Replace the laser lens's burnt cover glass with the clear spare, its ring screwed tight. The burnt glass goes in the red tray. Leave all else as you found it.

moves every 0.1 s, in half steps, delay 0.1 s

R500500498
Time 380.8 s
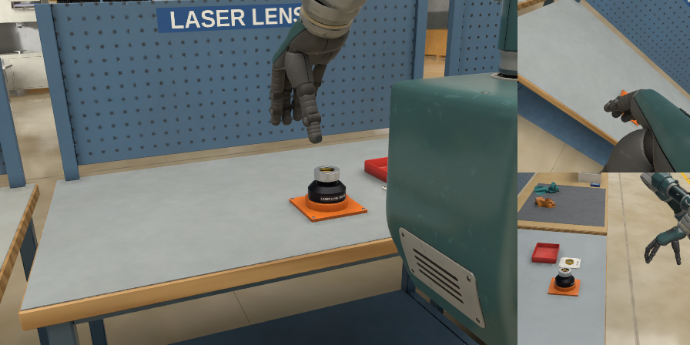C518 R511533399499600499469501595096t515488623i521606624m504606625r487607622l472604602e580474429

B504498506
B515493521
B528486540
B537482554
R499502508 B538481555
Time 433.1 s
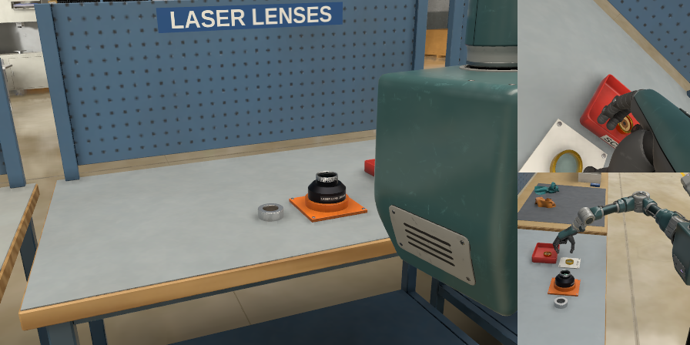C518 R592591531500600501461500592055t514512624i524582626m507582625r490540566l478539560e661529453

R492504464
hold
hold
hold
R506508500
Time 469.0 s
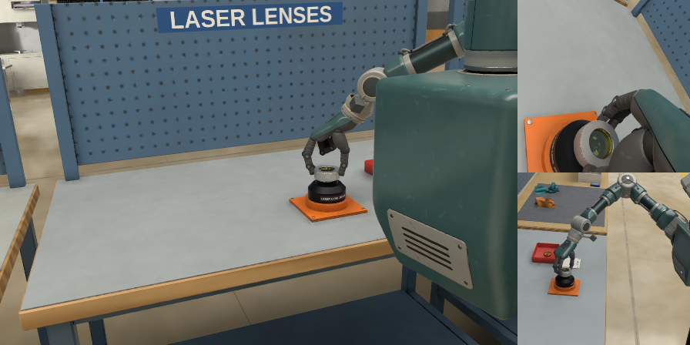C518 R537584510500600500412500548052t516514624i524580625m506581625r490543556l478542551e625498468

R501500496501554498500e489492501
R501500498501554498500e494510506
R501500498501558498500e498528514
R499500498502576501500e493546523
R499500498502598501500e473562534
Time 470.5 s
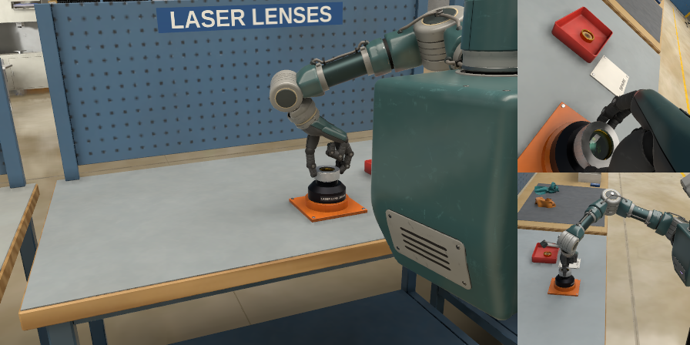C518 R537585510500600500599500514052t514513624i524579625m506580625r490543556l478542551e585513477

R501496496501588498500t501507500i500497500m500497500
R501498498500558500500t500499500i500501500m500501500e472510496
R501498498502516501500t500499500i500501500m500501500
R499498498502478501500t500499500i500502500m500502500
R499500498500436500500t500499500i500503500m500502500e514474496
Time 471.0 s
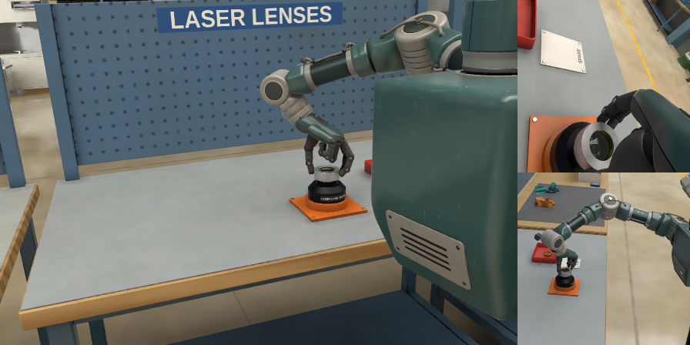C518 R537584510500600500597500477056t514510624i524581625m507582626r490543556l478542551e579514477

R499500498498402499500t500496500i500505500m500505500r500499501l500500501
R499498496498384499500t500495500i500506500m500505500r500498504l500498504
R501498496500382500500t501496500l500499503e561462498
R501498498500382500500t501499500r500499506l501498505e577476500
R499498498500382500500l501500503e593500505
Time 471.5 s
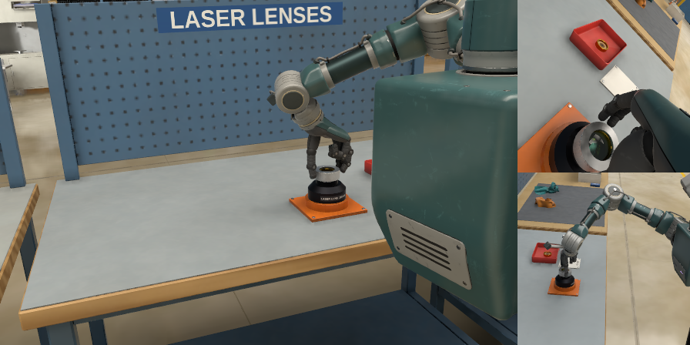C518 R537584510500600500575500566067t515506624i524587626m507587626r490541560l478540555e592504476

R499500498498382499500l500500503
R499500498498382499500r500500502l500500502
R499498496500382500500r500500502e619528492
R499500496500382500500r500500502
R501500498500390500500r500500502l501500501
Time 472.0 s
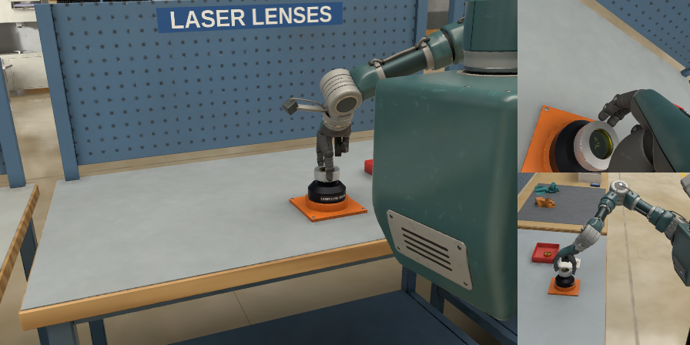C518 R537585510501600500481500598066t515506624i524587626m507587626r490541564l478540558e620510475

R500500500498400499500
R500500500498410501500r500499501e553514485
R500500500498420501500l500499501
R500498500498426501500
R499500498498428499500e518548503
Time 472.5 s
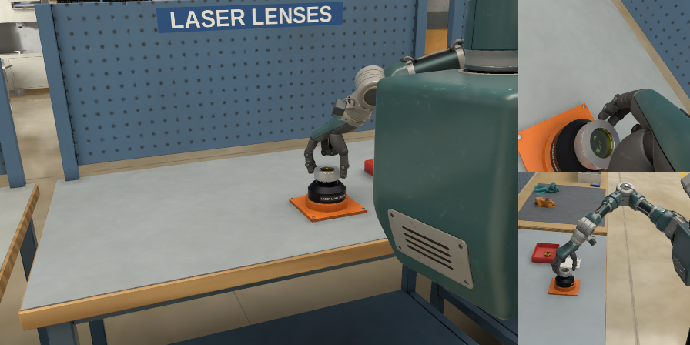C518 R537585510501600500417501556066t515506624i524587626m507587626r490540566l478539560e632514471

R498500499499426502500e512568508
R499500498499424502500e500580513
R499498498499422502500
R499500496500412500500
R499498498500402500500
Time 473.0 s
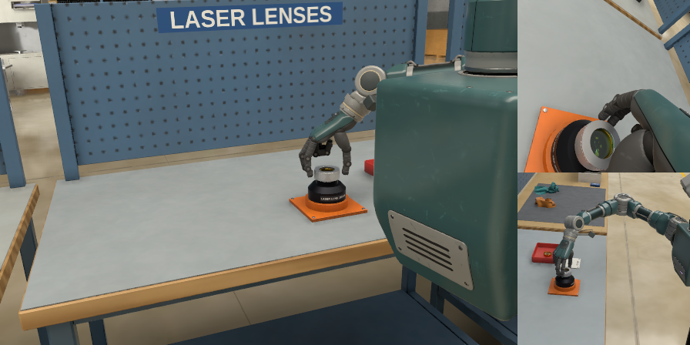C518 R538585510500600500400500492066t515506624i524587626m507587626r490540566l478539560e630529474

R499500498500394500500
R499498498500386500500
R499500496498382499500
R499498496498380499500e373504518
R499498498501380498500
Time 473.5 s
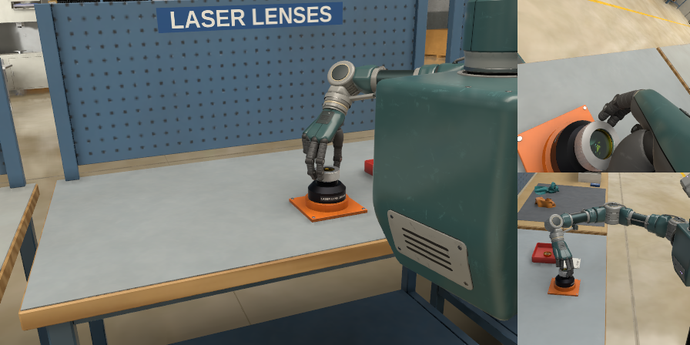C518 R537585510499600499451499413066t515506624i524587626m507587626r490540566l478539560e606534481

R499496498501380498500
R501498496501384496500
R501498498501392496500
R502498499503404497500t500504500i500496500m500496500
R502494501502428499500t500510500i500491500m500490500e452442487
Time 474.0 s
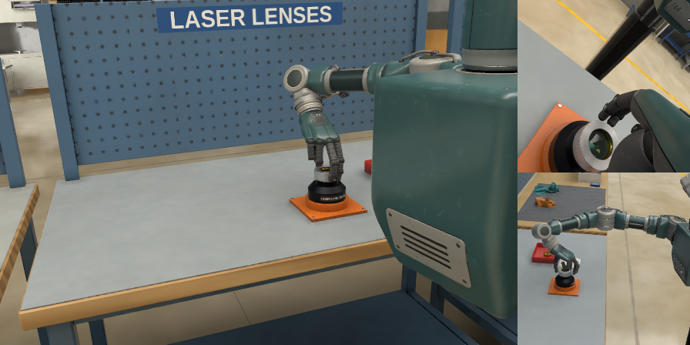C518 R537585510500600500544500410065t515507624i524587626m507586626r490540566l478539560e583528480

R502498499501452498500t500512500i500488500m500488500
Rt500506500i500493500m500497500
R501500498501492498500t500506500i499500500m500499499r500500499l501500499
Rt501515498i499497499m500495498r500500497l501500497
Rt502522497i499493499m500491497
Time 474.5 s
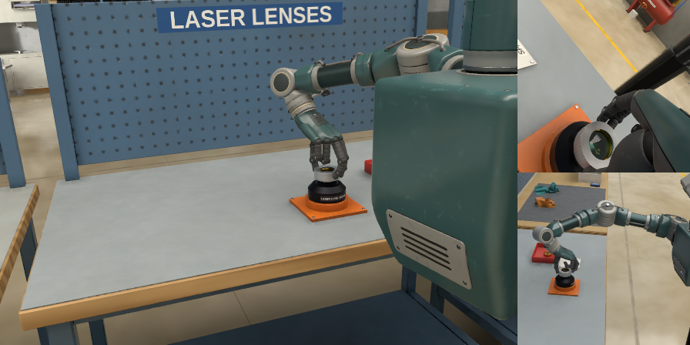C518 R537585510500600500562499422054t515512625i524581626m506581625r490540565l479539559e580524479

R501498496502514501500t502527495i499488499m499488497r500500497l501500497
R501498496502554501500t502533492i499485498m499484496r500500497l501501497e513508504
R501500496502592501500t502533492i499485498
R499500496502610501500t503537490i498481497m500480495r500500497l500500498e555508510
R499500496502614501500r500501497l500500498
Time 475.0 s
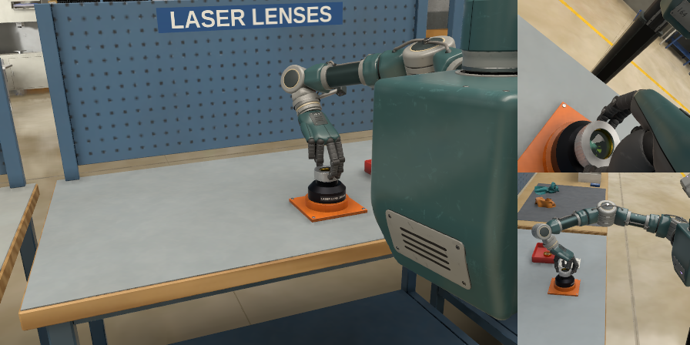C518 R537585510501600500515500401051t514514624i524580625m506580625r490540561l479540554e587525480

R499500496502614501500l500500498e596496506
R499500496501616502500r500501498l500501498
R501500496501616502500e617484492
R501500496502616501500r500501498l500501499
R499500496502614499500
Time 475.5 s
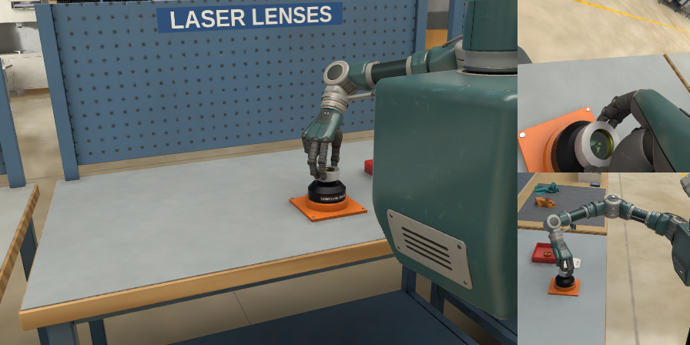C518 R537584510501600500425500434051t514514624i524579626m506580625r490541557l478540552e614522479

R499500498504612501500e592470471
R501500498504606501500t505537490r499501499l500501499
R501500498504600501500e544442472
R501500498502582501500
R501500496502566499500
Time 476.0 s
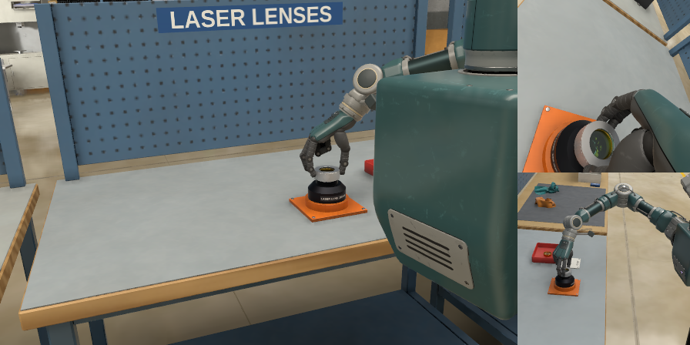C518 R537584510499600500401499516051t515514625i524579626m506580625r490542556l478542551e629511472

R501500498503556497500e474426482
R502500499502552499500e466428481
R503500497501552498500e472452487
R503500497501554498500e485480495
R502500499501554498500e493500502
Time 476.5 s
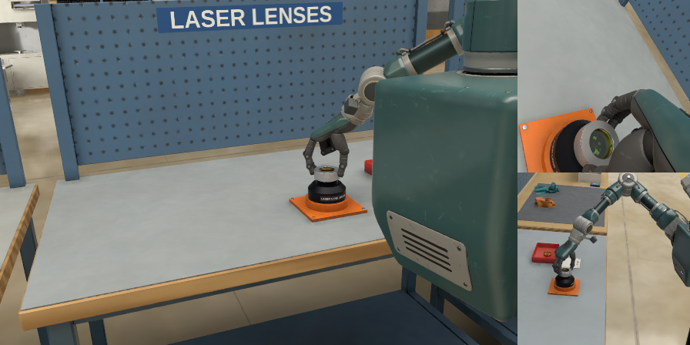C518 R537584510500600500419500558051t516514625i524580626m506580625r490542556l478542551e624497468

R501500498500554500500e497516510
R501500498500562500500t501537490i498481496r500501500e499532516
R499500498501584498500e487552528
R499498498502600499500e466566536
R499498498502596501500e457558533
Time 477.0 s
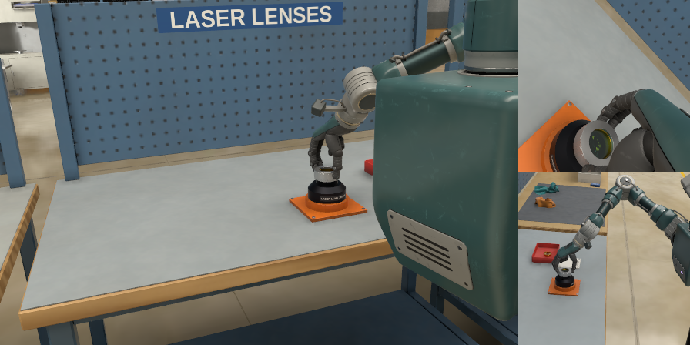C518 R537585510500600500469500595051t516514625i524579625m507580625r490543556l478542551e621506473

R501498498502580501500
R501496498500560500500
R501496498501548498500
R501496498500540500500
R501498498502540501500
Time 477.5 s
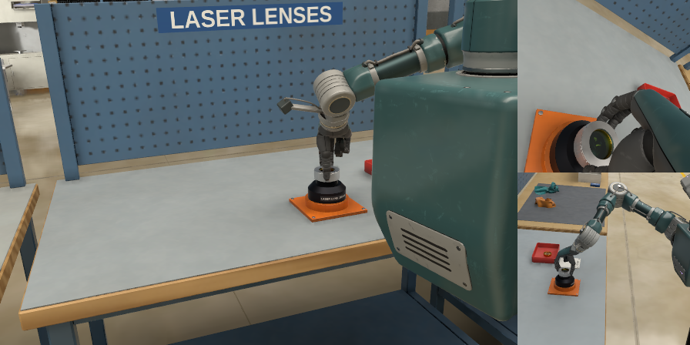C518 R537585510500600500522500598051t515514625i524579625m507580625r490543556l478542551e610509477

R501496498502540501500
R501496498501540498500t502536490i498483497m499482495e461498503
R501498498501538498500
R501496498500538500500
R501496498500540500500
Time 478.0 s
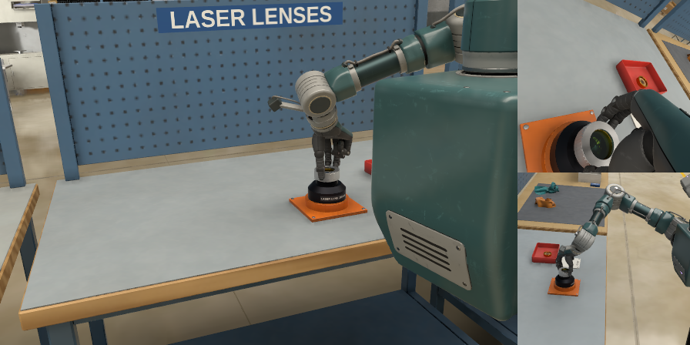C518 R537585510500600500553500585051t514513624i524579625m506580625r490543556l478542551e601510478

R501496496500540500500
R501496496502540499500e465500500
R501496496502540501500e463492497
R501496496500540500500t506536491
R503496497500538500500
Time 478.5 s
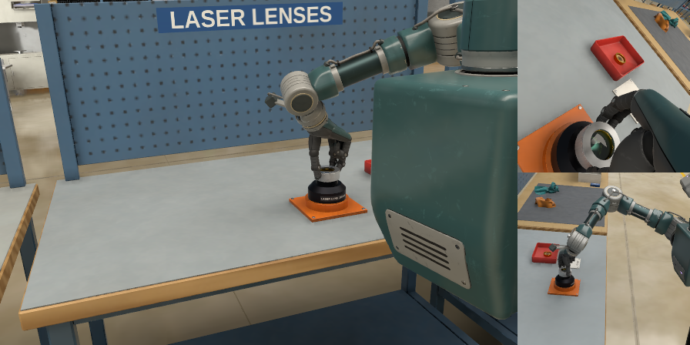C518 R537585510500600500579500562051t511514624i525578625m507580626r490543556l478542551e593510478

R504496495500530500500t509535491
R502496494500520500500
R502496494500516500500t510534492i497485497m499482495
R502496494500514500500
R502496494498516499500t512533492
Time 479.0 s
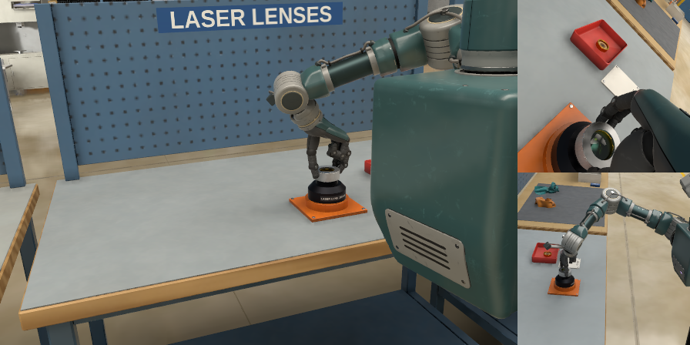C518 R537585510500600501588500547051t509514624i525578625m508580626r490543556l478542551e590511478

R499498496500498500500t513533492
Rt515533492
hold
R501498496500502500500
hold
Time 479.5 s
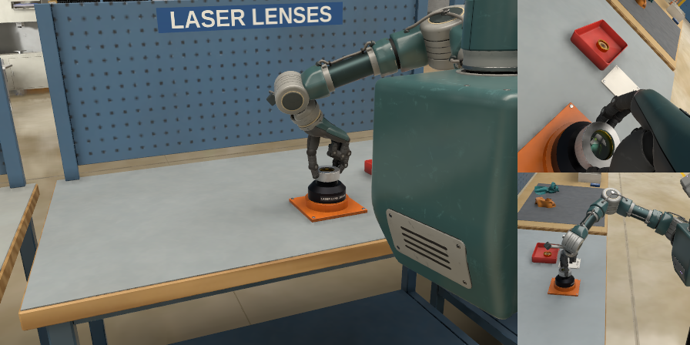C518 R537585510500600501587500549051t511514624i525578625m508580625r490543556l478542551e591511478

Rt509521497i498491499m498489498
Rt501504500i500498500m500498500
Rt500499500i500501500m500501500
Rt500499500i500501500m500501500
Rt500499500i499502500m500502500
Rt500499500i500502500m500503500
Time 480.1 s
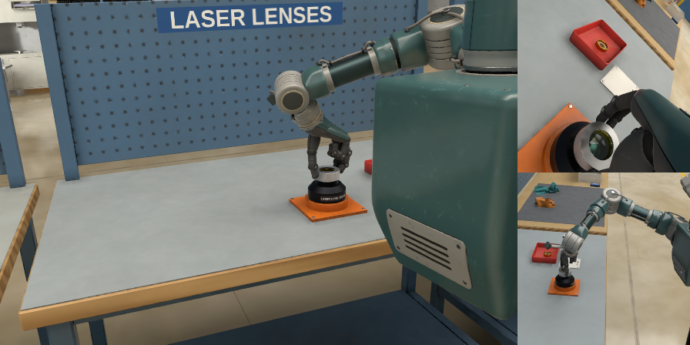C518 R537585510500600501587500549056t511510624i525580625m508582626r490543556l478542551e591511478

Rt502493500i499508500m500507500r500499502l500499502
Rt503495500i499506500m499504500r501497504l500499503
Rt503498500i499503500m499501500r500498506l501497504
Rr500499504l501499505
R499498498t501497500i500504500m499504500
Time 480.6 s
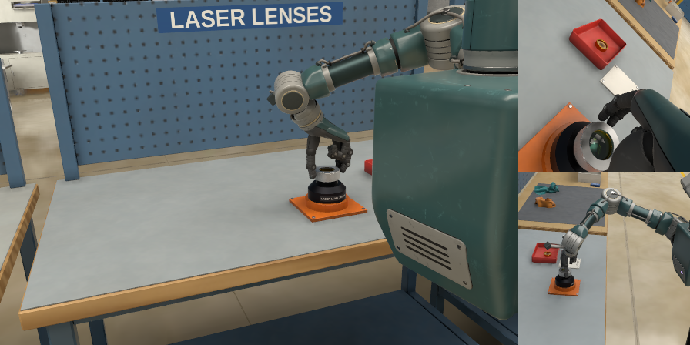C518 R537585510500600501588500548065t514506624i524586625m507587626r490540562l478539555e590512478

R499496498498500499500r500500502l500500503
R499486498t501496500i500504500r500500502
R499466498t501493500i500507500m500507499r500500502l500500502
R500440494501500498500t501488500i500512500m500512500r500500502
R503416484t500486499i499510500m500514500r500500502l501500501e508458488
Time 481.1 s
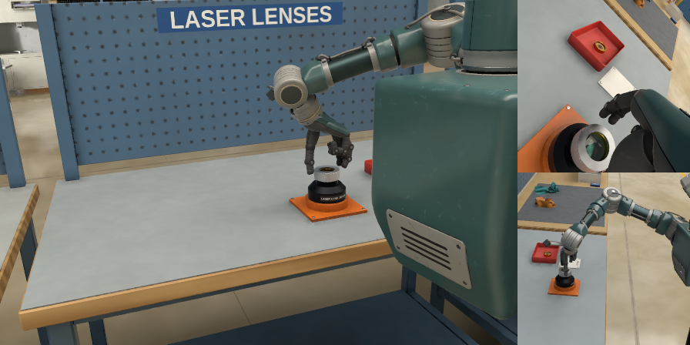C518 R537579510500600500588500548086t515497625i524597626m506597626r490540564l478539559e591509477

R506404473i499507499e511434476
R510404461t500496499i500504499e515426471
R511416457e512430468
R509436463e509444471
R506458475e506466481
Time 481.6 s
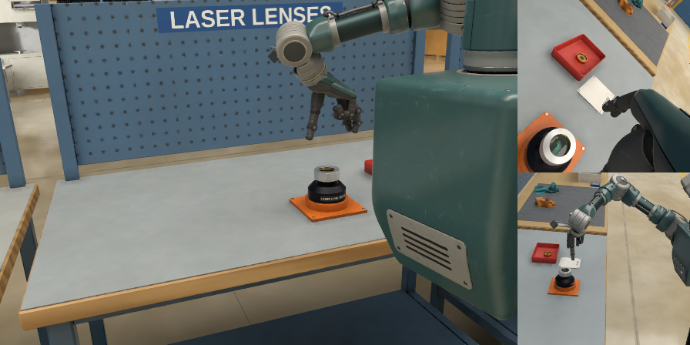C518 R539557502500600500587500548096t515488623i524604625m506606626r490540566l479539559e594492470

R502480488
hold
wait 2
R499498496
hold
hold
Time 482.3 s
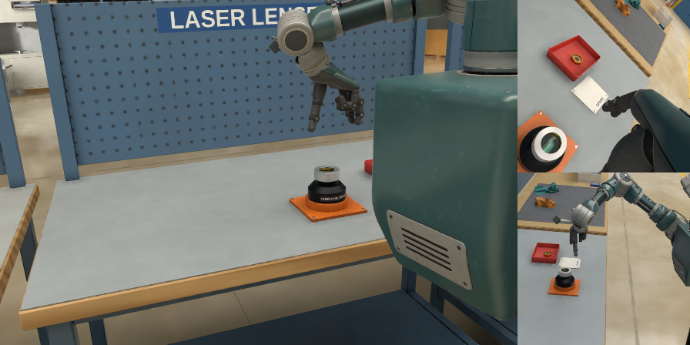C518 R540555501500600500587500548096t515488623i524604625m506606626r490540566l479539559e595490469

R497498497
hold
hold
hold
hold
hold
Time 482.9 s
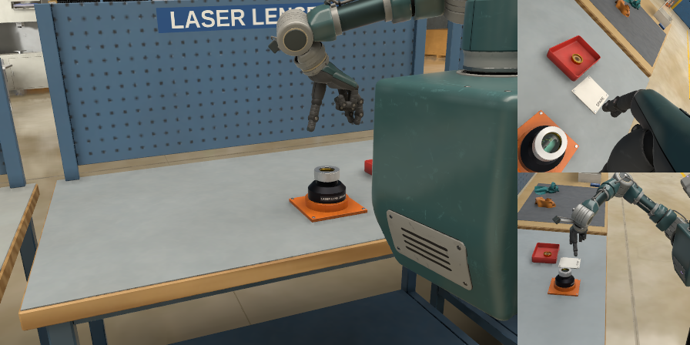C518 R539555501500600500587500548096t515488623i524604625m506606626r490540566l479539559e594490469

hold
hold
hold
hold
hold
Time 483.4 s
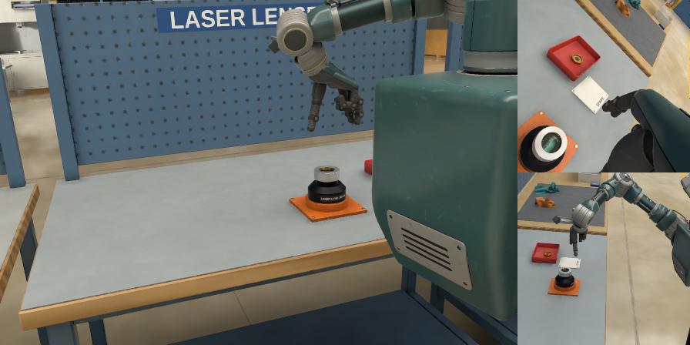C518 R539555501500600500587500548096t515488623i524604625m506606626r490540566l479539559e594490469

done
